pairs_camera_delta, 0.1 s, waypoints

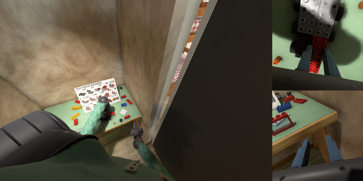R 2 355 945, -8 -43 90, 100 -1 8, 35. L -299 243 976, -1 70 71, -5 -71 70, 25. Base. Head 25 45. Camera 913, 0 -71 -71

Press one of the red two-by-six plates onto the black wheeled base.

R: position x=+0 y=+0 z=+1 rotation rx=-0.1 ry=+0.0 rz=+0.0 | L: position x=-1 y=+10 z=+9 rotation rx=-0.3 ry=+0.2 rz=+0.0 grip=-25 | head pan=-0.1 tilt=+0.0
